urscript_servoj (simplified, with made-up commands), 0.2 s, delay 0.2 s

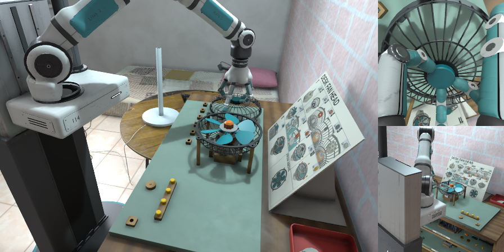R joints -46 46 79 0 54 35, 504 455 99, 0 0 -100, 98 18 0, 38, tips 0 -27 132, 101 -33 139, 16 22 132, -16 23 132, -102 -33 139. Torso joints 674. Base. Camera 731 -505 567, -35 78 -52, 91 41 0
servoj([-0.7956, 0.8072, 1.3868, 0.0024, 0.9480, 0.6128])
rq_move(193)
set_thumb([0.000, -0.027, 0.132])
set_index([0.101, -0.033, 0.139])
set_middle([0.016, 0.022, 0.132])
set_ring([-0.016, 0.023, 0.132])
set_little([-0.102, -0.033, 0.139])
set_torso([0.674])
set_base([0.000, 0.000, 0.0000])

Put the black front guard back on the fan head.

servoj([-0.7403, 0.6279, 1.4539, 0.0024, 1.0625, 0.5579])
rq_move(217)
set_thumb([0.000, -0.018, 0.127])
set_index([0.104, -0.034, 0.136])
set_middle([0.012, 0.016, 0.128])
set_ring([-0.012, 0.017, 0.129])
set_little([-0.104, -0.034, 0.136])
set_base([0.000, 0.000, 0.0001])
